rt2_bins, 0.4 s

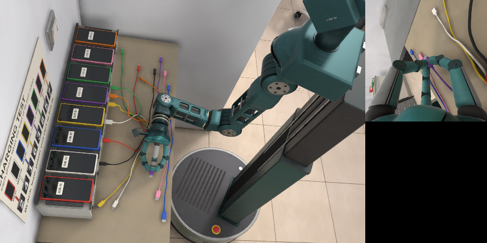R 311 293 52, -27 80 -53, 17 -50 -85, 7, tips 0 -4 146, 13 8 151, -13 8 151. Base. Camera 205 733 1228, 7 -49 -87, -89 -41 17

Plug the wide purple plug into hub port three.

0 152 116 153 132 131 44 255 128 128 128 128 128 128 128 128 128 128 128 128
